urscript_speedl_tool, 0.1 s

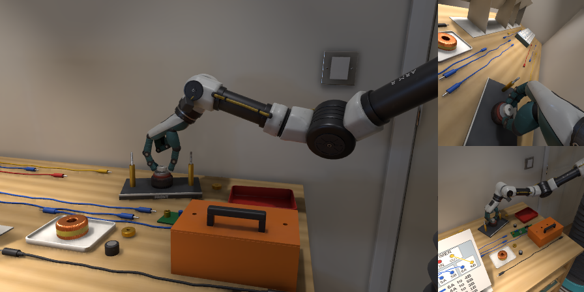R -139 250 810, 0 100 0, -99 0 15, 28, tips 14 25 125, 24 68 125, 6 68 126, -10 43 56, -22 41 51. Base. Camera 1138, 1 23 97, 100 -3 0

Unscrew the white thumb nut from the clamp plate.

speedl(in_tool([0.006, 0.003, 0.002, 0.02, 0.02, 1.79]), a=5)
rq_move(180)
set_thumb([0.000, 0.000, 0.000])
set_index([0.000, 0.000, 0.000])
set_middle([0.000, 0.000, 0.000])
set_ring([0.000, -0.013, 0.045])
set_little([-0.008, -0.014, 0.045])
set_base([0.000, 0.000, 0.00])
